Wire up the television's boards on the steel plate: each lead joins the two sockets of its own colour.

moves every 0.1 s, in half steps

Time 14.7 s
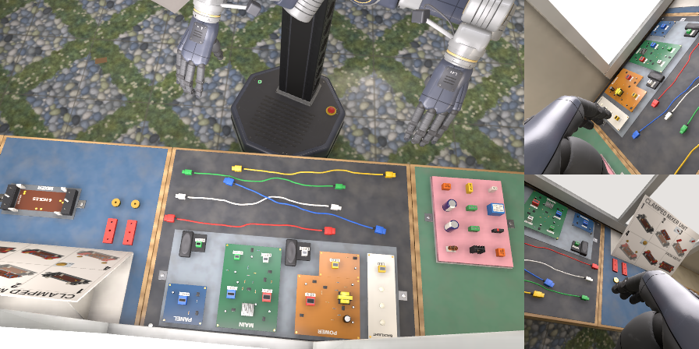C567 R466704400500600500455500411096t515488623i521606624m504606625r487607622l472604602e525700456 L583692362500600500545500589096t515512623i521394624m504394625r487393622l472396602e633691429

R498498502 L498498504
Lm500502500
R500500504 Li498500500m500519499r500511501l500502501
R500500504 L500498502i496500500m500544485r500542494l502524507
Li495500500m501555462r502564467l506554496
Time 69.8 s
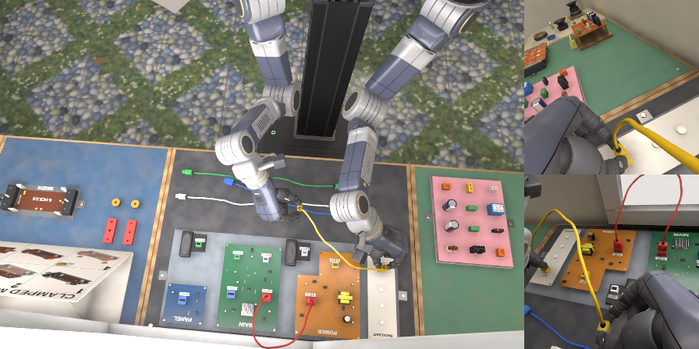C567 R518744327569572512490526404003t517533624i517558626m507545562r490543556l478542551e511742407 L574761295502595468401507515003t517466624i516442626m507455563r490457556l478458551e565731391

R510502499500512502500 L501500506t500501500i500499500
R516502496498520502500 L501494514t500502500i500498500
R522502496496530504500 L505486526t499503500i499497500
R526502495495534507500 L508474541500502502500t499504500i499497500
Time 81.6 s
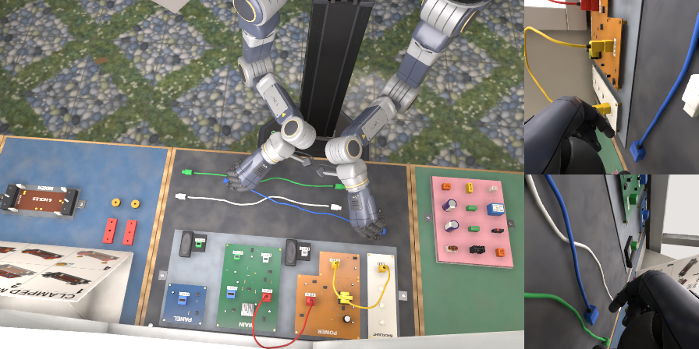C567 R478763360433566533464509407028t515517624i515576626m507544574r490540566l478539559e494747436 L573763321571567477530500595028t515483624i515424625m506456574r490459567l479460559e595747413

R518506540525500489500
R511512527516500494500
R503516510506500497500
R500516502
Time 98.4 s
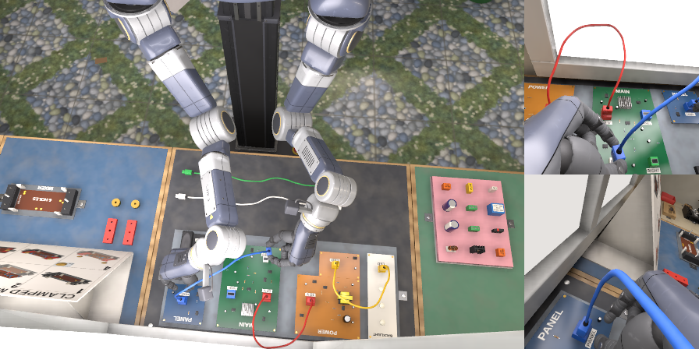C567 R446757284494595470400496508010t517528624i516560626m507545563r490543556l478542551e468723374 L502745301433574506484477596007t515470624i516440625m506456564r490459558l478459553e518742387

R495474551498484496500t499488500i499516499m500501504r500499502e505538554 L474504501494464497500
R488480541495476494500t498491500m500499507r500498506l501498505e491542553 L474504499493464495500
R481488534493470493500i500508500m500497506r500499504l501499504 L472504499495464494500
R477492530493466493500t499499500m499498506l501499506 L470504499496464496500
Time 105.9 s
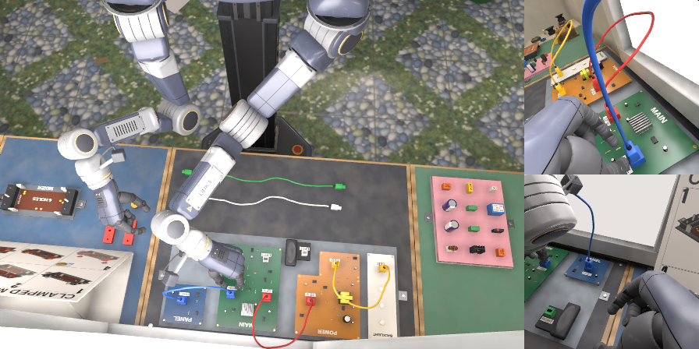C567 R423744322550587495490500400023t515520625i516573625m506543574r490540566l479539559e441744397 L478758285506595469403513518009t518470624i516437626m506455563r489457556l478458551e487718375

R509494509504500536500e509502507 L523470546505510493500t498510501i499489500m500503504r500500504l501502505e501530546
R509494507504500536500 L528478537509516489500m500500505r500501504l501501503
R511494507504500536500 L531484529513522485500t498505501m500500506r501503504l501501505
R511496509504502536500 L532488521516526480500m500500506r501502504l501501504
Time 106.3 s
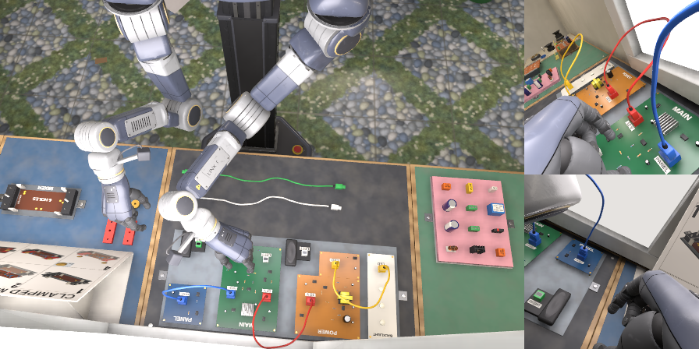C567 R424743324524597498490500400024t515520625i516574626m506543575r490540566l478539560e442745399 L484753294510596474407518531023t516479625i515427626m506456568r490459561l478460555e489725384

R509496511504502536500 L532490519516526480500m500500506r500501505
R509496509504500536500 L532490521514526480500m500500504l500501502
R509496509504500536500 L532490521514526480500l500500502
R509496509503500534500 L532490521516526480500r500500501l500500501
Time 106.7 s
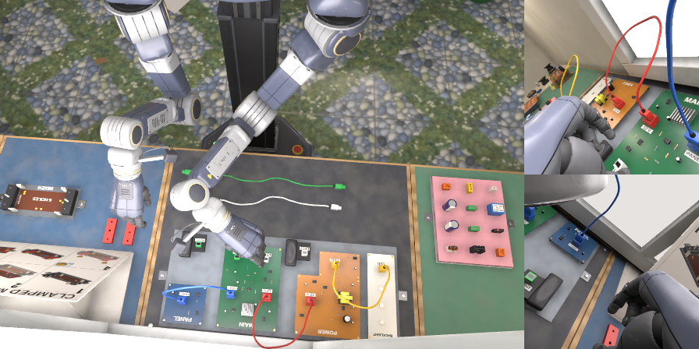C567 R425743326497600501489500401024t515520625i516574626m506543575r490540566l478539560e442745403 L491751298521596482419527552024t516480625i515426626m506456574r490460565l478461559e494731389

R509496509503500534500 L532492521516526480500
R509496509504500536500 L532492521516526480500
R509498509504500536500 L532490523516526480500
R509500509506500536500 L532490523514526480500
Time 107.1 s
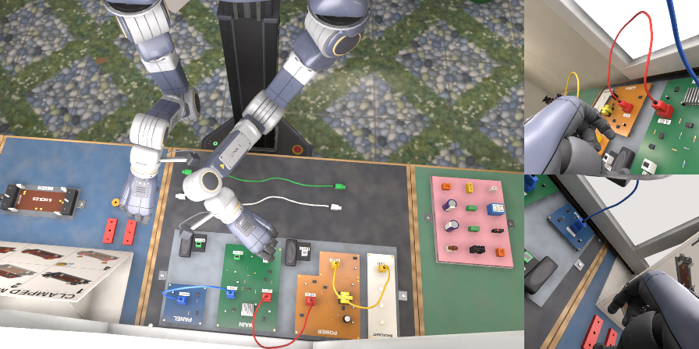C567 R425742327470595503489500401024t515520625i516574626m506543575r490540566l478539560e442746406 L498749303532594489436530570024t516480625i515426626m506456574r490460566l478461559e500736393

R509500509506502536500 L532492521514526480500
R509498509504502536500 L532492521516526480500
R507498509504500536500 L532492523516526482500
R507500509503500534500 L532492523516526482500
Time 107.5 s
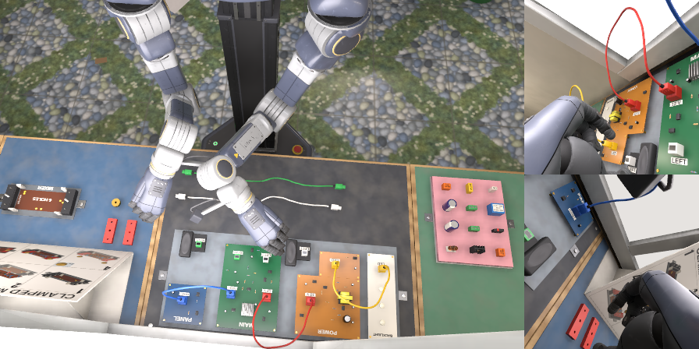C567 R426741329445583507488500401024t515520625i516574626m506543575r490540566l478539560e441746409 L506747308544590492456529585024t516480625i515426626m506456574r490460566l478461559e508740397

R507500509503500532500 L532492523516526480500
R505500508503500530500 L532490523514526480500
R505500506502500524500 L530490523514526480500
R503500506502500516500 L530492523516526480500
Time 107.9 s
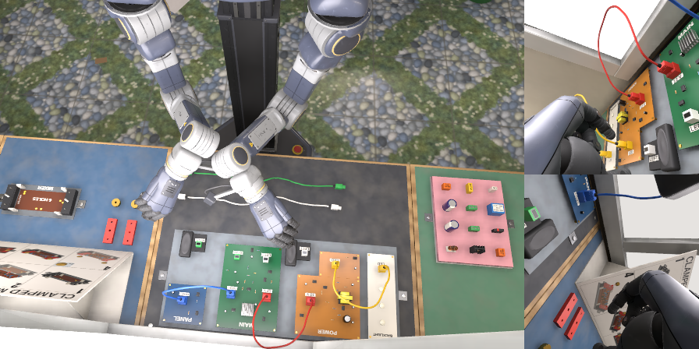C567 R426741330428569508488500401024t515520625i516574626m506543575r490540566l478539560e440747410 L513745313555583492478523595024t516480625i515426626m506456574r490460566l478461559e516744400

R502500504 L532492523516526480500
L532492523516526480500
L532492523516526480500
L532492523514526482500
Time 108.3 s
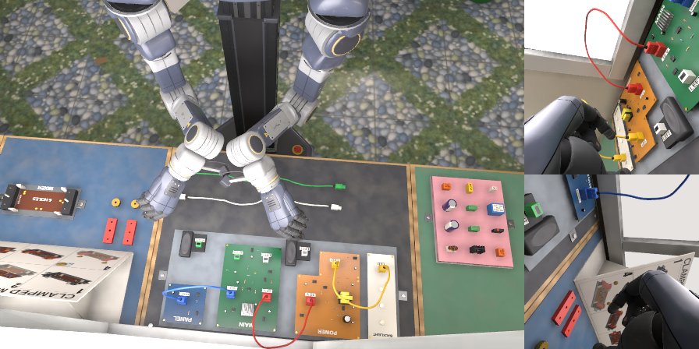C567 R427741331426567509488500401024t515520625i516574626m506543575r490540566l478539560e440747411 L521743317566575490501513599024t516480625i515426626m506456574r490460566l478461559e525746404

L530492523514524482500
L528492521512522483500
L522494516511516487500
L513496511507510493500
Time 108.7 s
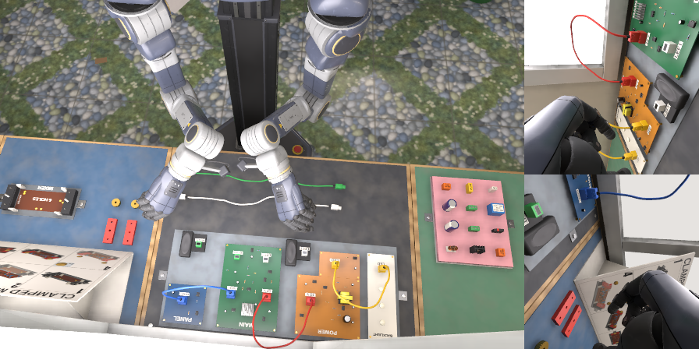C567 R427741331426567509488500401024t515520625i516574626m506543575r490540566l478539560e440747411 L527741321572568485519502598024t516480625i515426626m506456574r490460566l478461559e532747407

hold
L502500504500502498500
L500500502
L500498502500500500500
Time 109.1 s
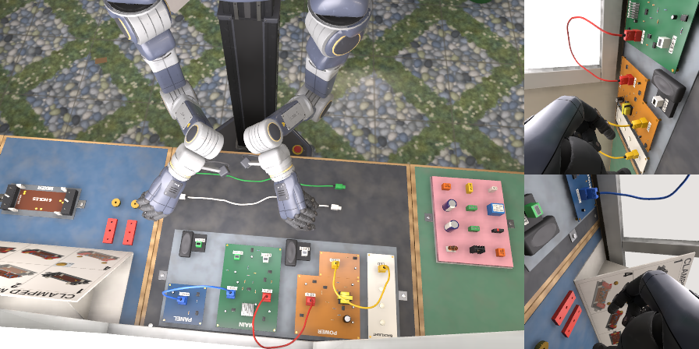C567 R427741331426567509488500401024t515520625i516574626m506543575r490540566l478539560e440747411 L528741322573567484521500598024t516480625i515426626m506456574r490460566l478461559e534747408

hold
hold
hold
R498500502 L498500502
R496500502
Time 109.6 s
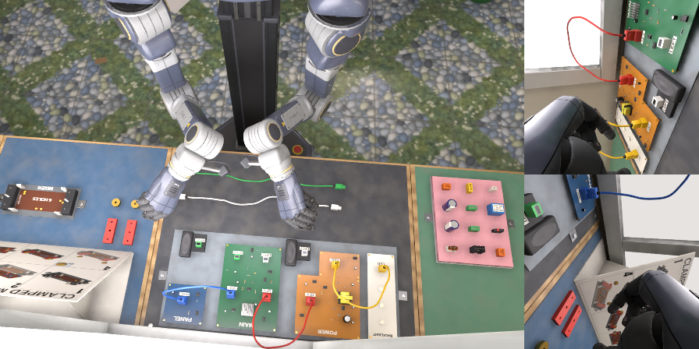C567 R426741331426567509488500401024t515520625i516574626m506543575r490540566l478539560e439747411 L528741322573567484521500598024t516480625i515426626m506456574r490460566l478461559e533747408

L498500502
hold
hold
hold
B497503500
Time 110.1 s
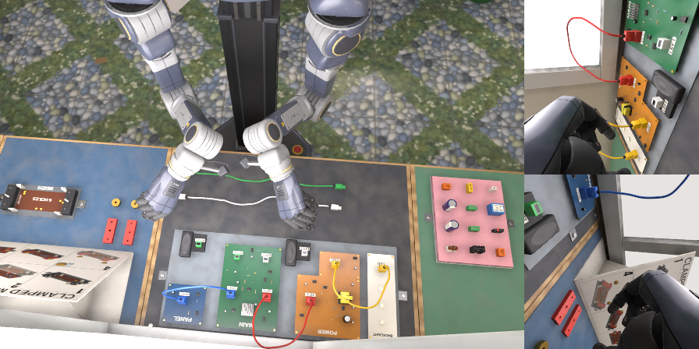C567 R426741331426567509488500401024t515520625i516574626m506543575r490540566l478539560e439747411 L528741322573567484521500598024t516480625i515426626m506456574r490460566l478461559e533747408

B488511500
B476521500
B468528500
B467529500
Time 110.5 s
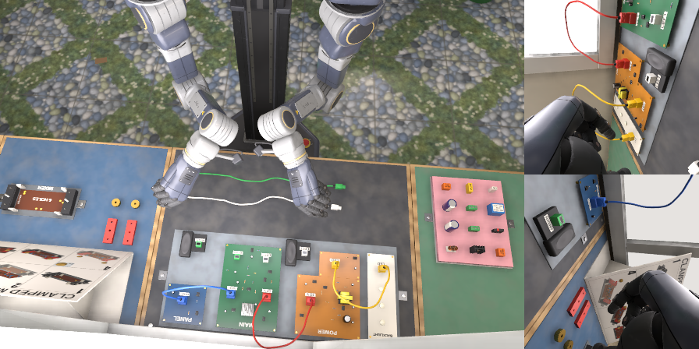C567 R437741341426567509488500401024t515520625i516574626m506543575r490540566l478539560e448747419 L538741332573567484521500598024t516480625i515426626m506456574r490460566l478461559e543747416

B472524500
B483515500
hold
hold
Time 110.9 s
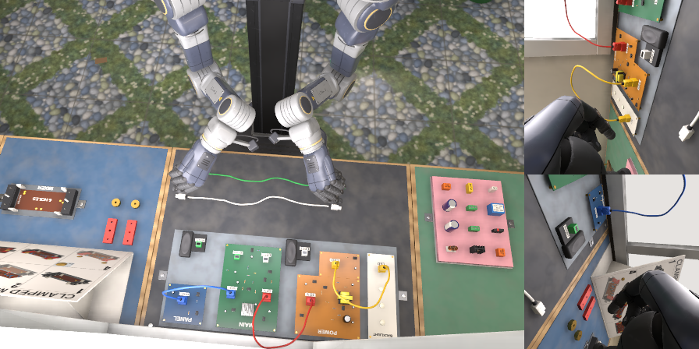C567 R444740347426567509488500401024t515520625i516574626m506543575r490540566l478539560e456747427 L545741338573567484521500598024t516480625i515426626m506456574r490460566l479461559e550747423

hold
hold
hold
hold
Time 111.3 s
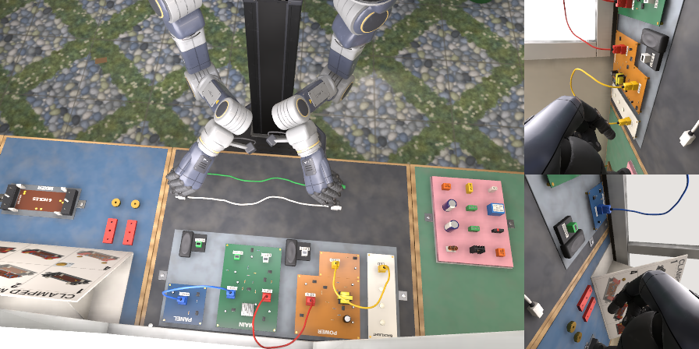C567 R443741346426567509488500401024t515520625i516574626m506543575r490540566l478539560e456747426 L544741337573567484521500598024t516480625i515426626m506456574r490460566l478461559e550747423

hold
hold
hold
hold
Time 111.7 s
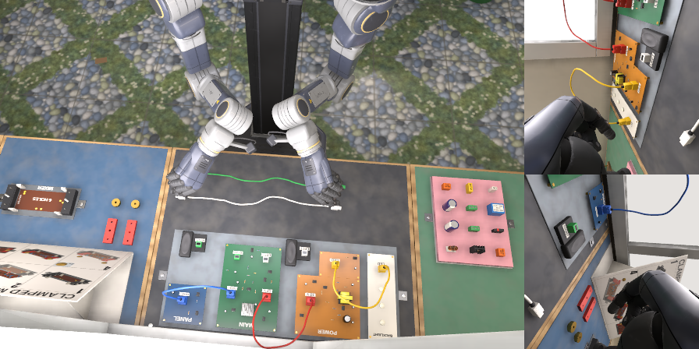C567 R443741346426567509488500401024t515520625i516574626m506543575r490540566l478539560e456747426 L544741337573567485521500598024t516480625i515426626m506456574r490460566l479461559e550747423

R500510502 L500510504
R500526502 L502526504
R502546502 L502546502
R502560502 L500560500
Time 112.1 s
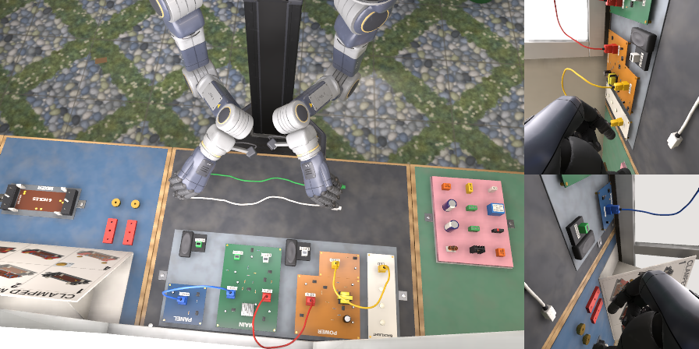C567 R443749346426567509488500401024t515520625i516574626m506543575r490540566l478539560e454747429 L544749337573567485521500598024t516480625i515426626m506456574r490460566l479461559e554747425

R500568500 L500568502
R500566500 L502566504500498500500
R500550502 L502550502
R500532502 L500532502
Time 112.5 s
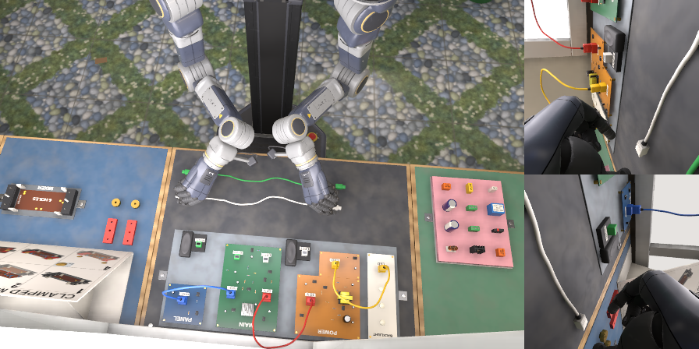C567 R443761346426567509488500401024t515520625i516574626m506543575r490540566l478539560e450747434 L545761337573566485520500598024t516480625i515426626m506456574r490460566l479461559e561747427

R500516502 L500514502
hold
L500500502
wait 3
R500498500
hold
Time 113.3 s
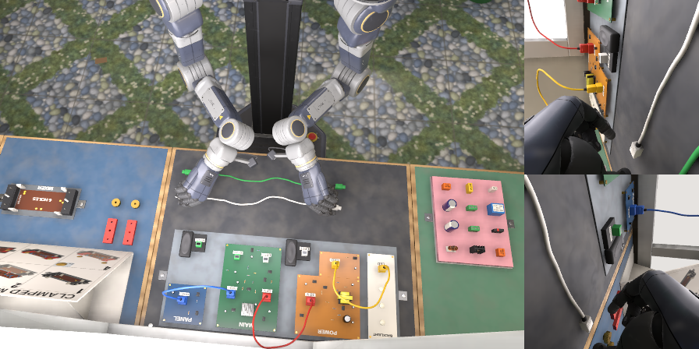C567 R443763346426567509488500401024t515520625i516574626m506543575r490540566l478539560e450747434 L545763337573567485520500598024t516480625i515426626m506456574r490460566l479461559e562747428

R500498500
hold
hold
R500510502t500506500i499495500 L500508502t499495500i500505500
R502520502t500507500i499494500 L500518502500500502500t499494500i500506500
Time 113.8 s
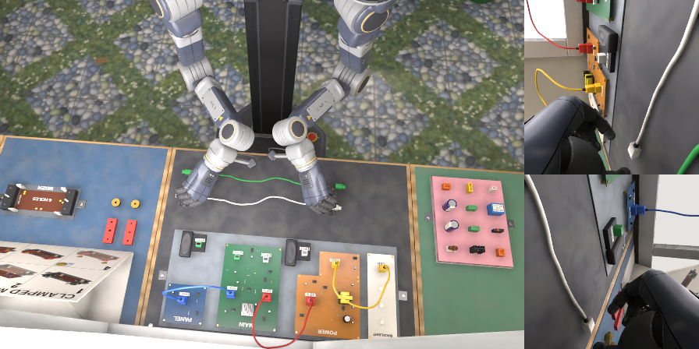C567 R443764346426567509488500401020t515522625i515572626m506543575r490540566l478539560e450747434 L545764337573567485520500598021t515478625i515428626m506456574r490460566l479461559e562747428

R502524504t500507500i500494500 L500522500t500494500i500507500
R500522504t500506500i500493500 L500520500t500494500i500507500
R500516502t500505500i500493500 L500516502t500494500i500507500
R500512500t500505500i500493500 L500510502t500495500i501507500
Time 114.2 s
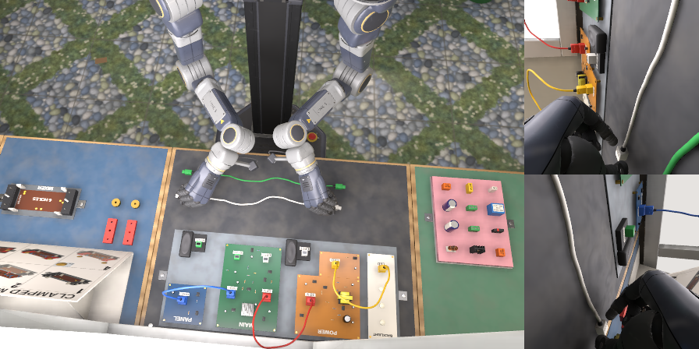C567 R443768346426567509488500401009t515530625i515564626m506543575r490540566l478539560e449747436 L545768337573567485520500598009t515471625i515437626m506456574r490460566l479461559e563747428

R500508502t500506500i501493500 L500508502t500495500i501507500
R498504502t500506500i501493500 L500506502t500494500i501507500
R500502502t500506500i501493500 Lt500494500i501507500
Rt500503499i501495499 Lt500498499i500503499
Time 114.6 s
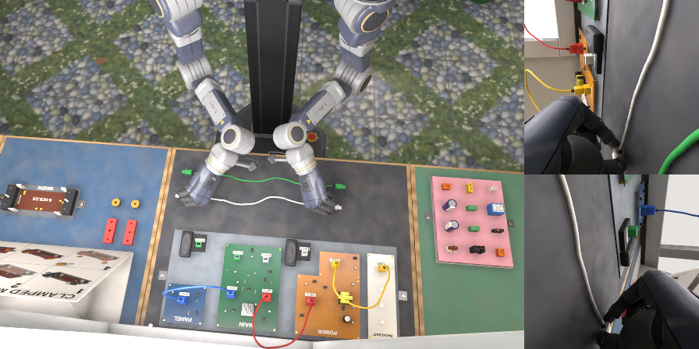C567 R443769346426567509488500401002t515534625i516559627m506543575r490540566l478539560e449747436 L545769337573567485520500598003t515467625i516442627m506456574r490460566l479461559e563746428

Rt501509497i502490496m500500498r500500498l500500498 Lt501493497i501509496m500500499r500500499l500500499
Rt502515494i503485493m500500497r500500497l501500497 Lt501487495i502514494m500500497r500500497l501500497
Rt502517494i503483493m500500497 Lt501490497i502510497
Rt502517494m500500497r500500497l501501497 Lt501492498i501507498m500500497r500500497l501499497
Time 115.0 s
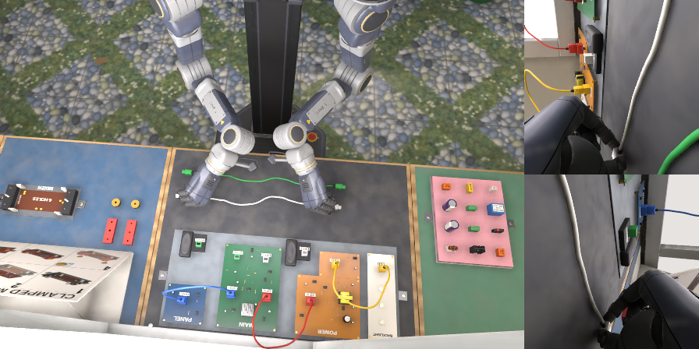C567 R443769346426567509488500401000t515536624i517558626m506543572r490540563l479539557e449747436 L545769337573567485520500598002t515466624i516443626m507456571r490460563l479461557e563746428

R500500502m500500497r500500497 Lm500500497r500500497l501500498
Rt502515495m500500497l500500498 Lm500500497l500500498
R500494502i502482493m500500497r500500497l500500498 L500492500m500500497r500500497l500500498
R500486502 L500484502
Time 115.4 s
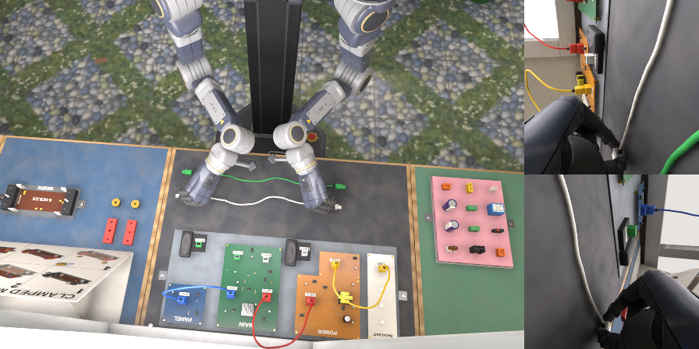C567 R443769346426567509488500401000t515536624i518558626m506544568r490540560l479540554e449747436 L545768337573567485520500598002t515467624i516443626m507456568r490460560l479460554e563747428

R500476502m500500497r500501497l500501498 L500476502m500500497r500499498l500499498
R500470502 L498470502
R500480502m500500497l500501498 L498478502
R500492500m500500497r499501498 Lm500500498r500499499l500499499
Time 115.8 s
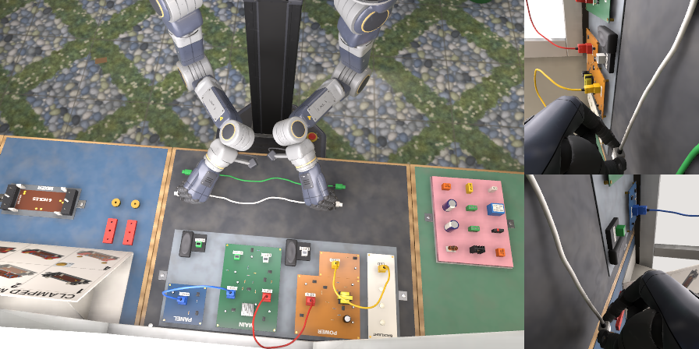C567 R443764346426567509488500401000t515535624i518558626m506544565r490541558l478541552e449747435 L545764337572567485520500598002t515467624i516443626m507456566r490459558l479460553e562747428

hold
Rt503516494m500501498l500501499
R500496502r500502499 L500498500
R502484502500500496500 L500486500496496502500
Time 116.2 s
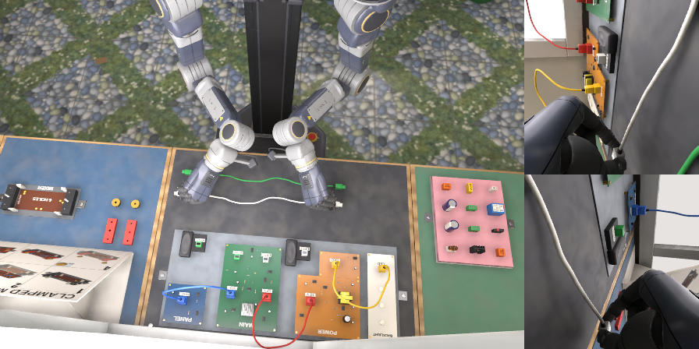C567 R443763346426567509488500401001t516536624i518558626m506545562r490543556l478542551e450747435 L545763337572567485520500598002t515467624i516443626m507456564r490459558l478459552e562747428

R504470502501500490500 L498472498493492507500
R508460499500502482500 L495464494489488513500
R512456497500502476500 L493460491488484519500
R514464497501504470500 L491470491484482522500
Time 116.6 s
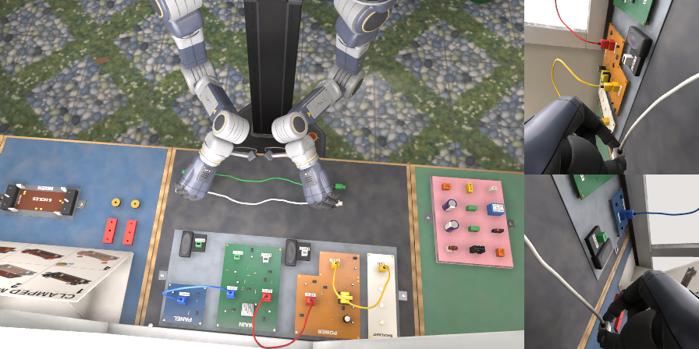C567 R446755345438578510487502401001t516536624i518558626m506545562r490543556l478542551e452747431 L543756335566574486509510599002t515467624i516443626m507456564r490459558l478459552e557747426

R516476496503504466500 L491482493482480524500
R516482494500504464500 L491488493482478524500
R518486494500504464500 L491492493482478524500
R518488496500506464500t504516495 L491494493484480522500
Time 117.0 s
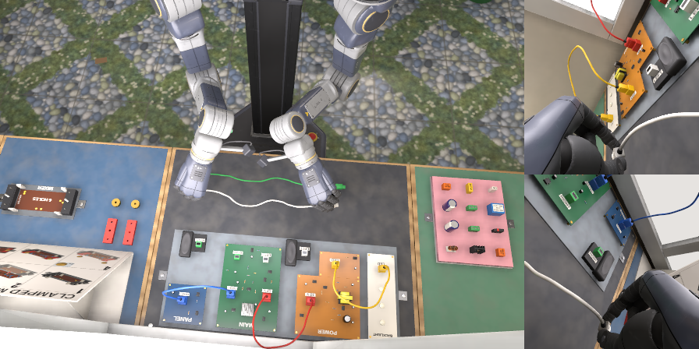C567 R450752344462592512485507401001t516536624i518558626m506545562r490543556l478542551e456747425 L541754333553583485490524597002t515467624i516443626m507456564r490459558l478459552e554747425

R516488496500506464500 L489494493484480522500
R516488494501504466500 L489494493482478524500
R516490496503504466500 L489494493482478524500
R516488496500504464500 L491492493482480524500
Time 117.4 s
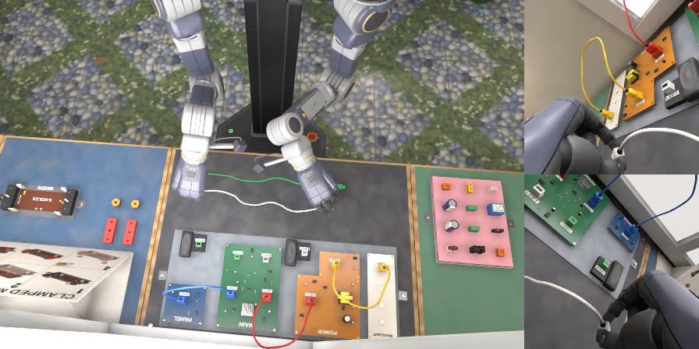C567 R455750343489598514484512402001t517535624i518558626m506545562r490543556l478542551e459746420 L538753331540590482469532590002t515467624i516443626m507456564r490459558l478459552e551747423

R516488496500504464500 L491492495482480524500
R516490496500504464500 L491494495482480524500
R516492496500504464500 L489494493484480522500
R516490494500504464500e513496487 L489494493484478522500
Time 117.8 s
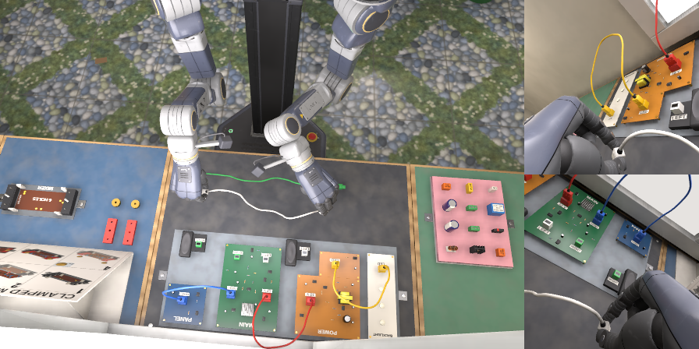C567 R459749341513598514485516402001t517535624i518558626m506545562r490543556l478542551e460745417 L535752329529593476452536580002t515467624i516443626m507456564r490459558l478459552e549747422

R516490494500506464500 L491494495482478524500
R518492496502504464500 L491496495482480524500
R518492496502504464500 L491494495482480524500
R516492496500506464500 L489494495482478524500
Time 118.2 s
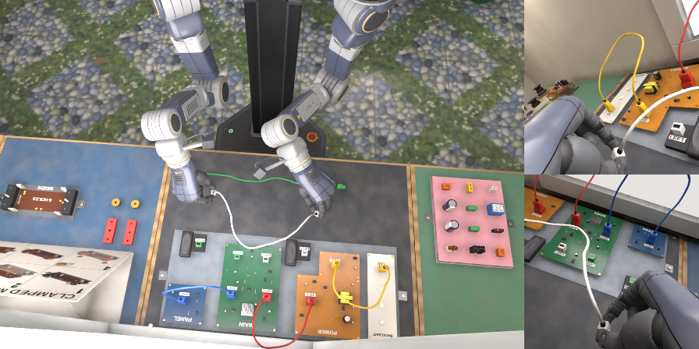C567 R465746340544589514487522403001t517535624i518558626m506545562r490543556l478542551e461744415 L533751327515593466431534564002t515467624i516443626m507456564r490459558l478459552e547747421

R516492496501504466500 L489496495484478524500
R516494496501504466500 L489496495484480524500e482498500
R516494496501504468500 L489494493482480524500
R512496499500504478500 L489494495482480522500
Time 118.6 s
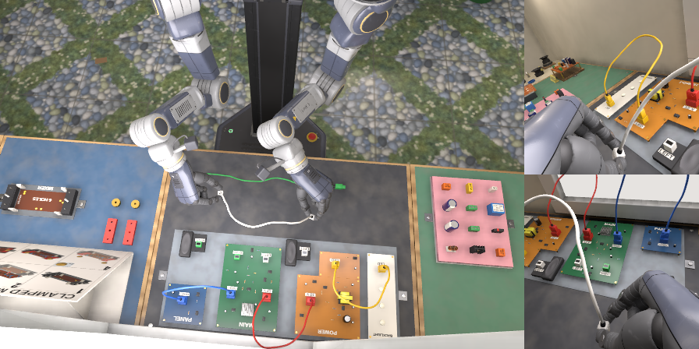C567 R469744339565575513490525404001t517535624i518558626m506545562r490543556l478542551e461744415 L529750325504589455416528547002t515467624i516443626m507456564r490459558l478459552e543747421

R506498499501502486500 L491496495482478522500
R504498502499500492500 L491500491482478524500
L490504483484480524500
L491512471484480524500
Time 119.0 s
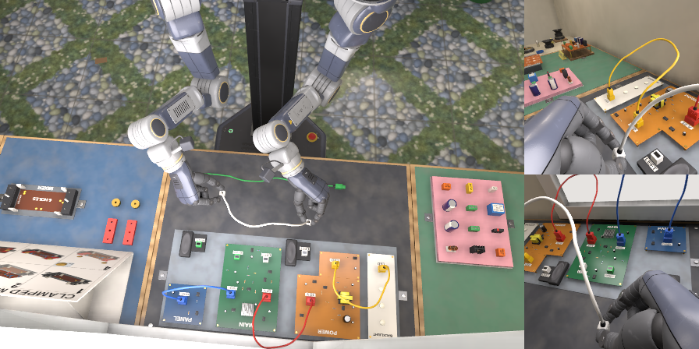C567 R469744338569572512491525404001t517535624i518558626m506545562r490543556l478542551e461745416 L527751321497583444406517530002t515467624i516443626m507456564r490459558l478459552e540746420

L492520459482480524500
L495526450484480522500
L495526448486482520500t501491498i502509497r499499499
L496520458487488515500
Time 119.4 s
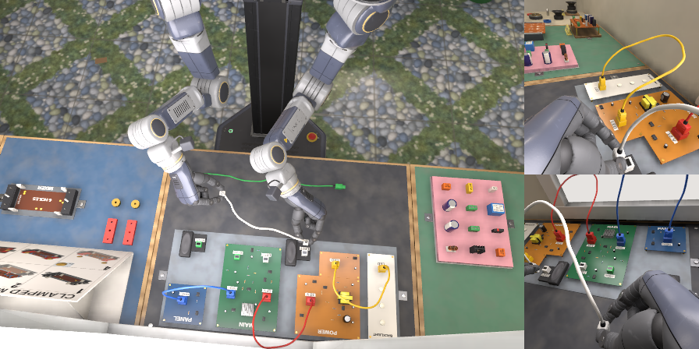C567 R469744338569572512491525404001t517535624i518558626m506545562r490543556l478542551e461745416 L525756310493575434401504515002t515467625i516443626m507456564r490458557l478459552e534744415

L497514474493492509500t501489497i502510496m500499499
L499506490496496504500t501491497i501508497r500499499l500500499
Lt501492498
hold
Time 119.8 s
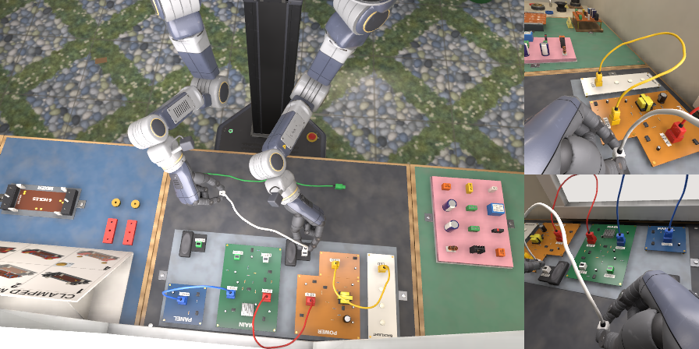C567 R469744338568572512491525404001t517535624i518558626m506545562r490543556l478542551e461745416 L525757307493573432401501512003t515466624i516443626m507455563r490457556l478459551e532743414

Lm500501501l501500501
Lr500500501
hold
hold
R502500502
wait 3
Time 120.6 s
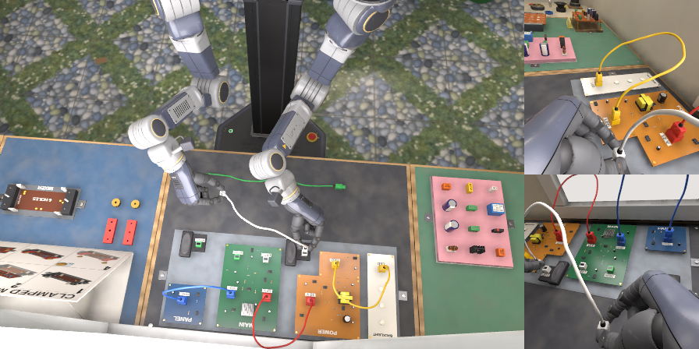C567 R470744338568572513491525404001t517535624i518558626m506545562r490543556l478542551e461745417 L525757307493573432401501512002t515467625i516443626m507456564r490457557l479459552e532743414

L502502498500496504500
L501506494501494506500
L502508496500494504500
L500508500
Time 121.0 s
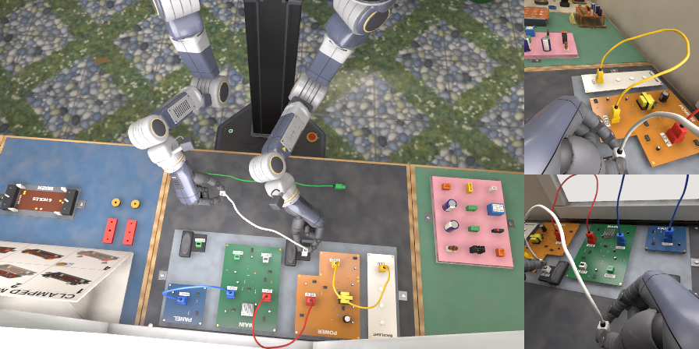C567 R470744338568572513491525404001t517535624i518558626m506545562r490543556l478542551e461745417 L525759306493573432400498509002t515467625i516443626m507456564r490457557l479459552e531743413

L500508502504500500500
L500508500510502499500
L502506498522500498500t502491497
R500500502 L502504498532500497500t502489497i501510497m500499499r500500499l500500499
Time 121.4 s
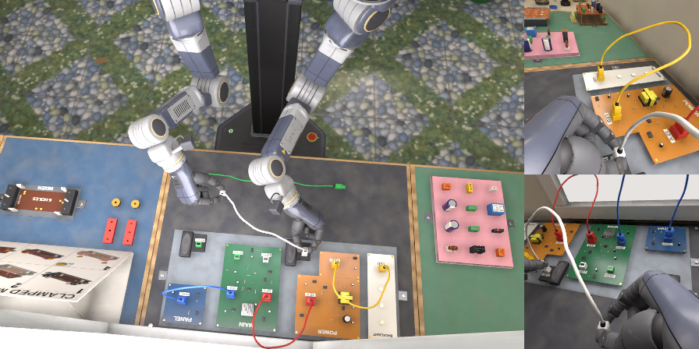C567 R470744339568572512491525404001t517535624i518558626m506545562r490543556l478542551e461745417 L525760306494579439400498508002t516466625i517443625m507456564r490457557l479459552e528741410

L502502496538500496500t501488496i501511496
L500504496538500496500t501487496i502513496
L500506496536502498500t500485495i502515495r500500499
L500506498532502499500t500484495i503516494m500500499e468468461
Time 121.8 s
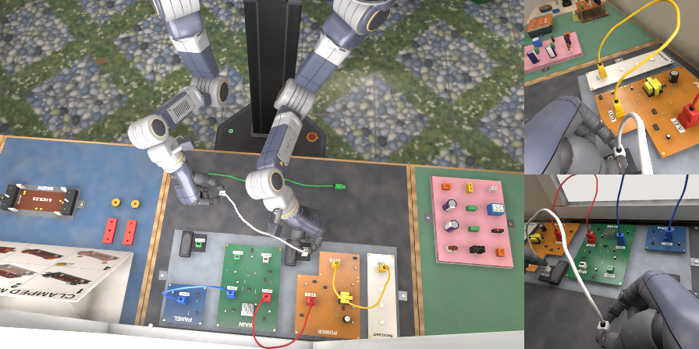C567 R469744339568572512491525404001t517535624i518558626m506545562r490543556l478542551e461745417 L525760305495592461400498508002t517465624i516443626m507455563r490457557l478459551e520735401

L500506502522500498500
hold
hold
hold
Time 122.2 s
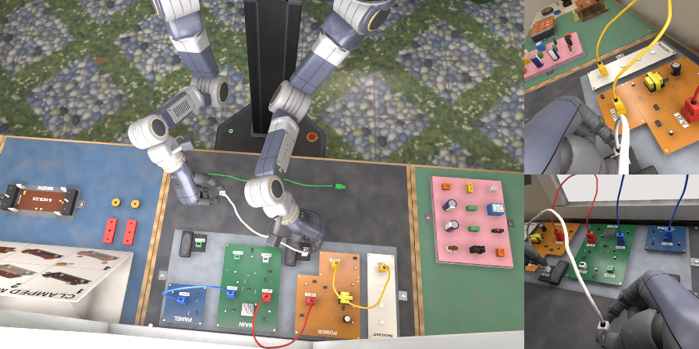C567 R470744339568572513491525404001t517535624i518558626m506545562r490543556l478542551e461745417 L525760306496595469400499508001t517465624i517443626m507455563r490457556l478459551e517732398

hold
hold
L499508506501502494500t500481493i503520491
L497510508501504486500t501472488i504529485m500500501
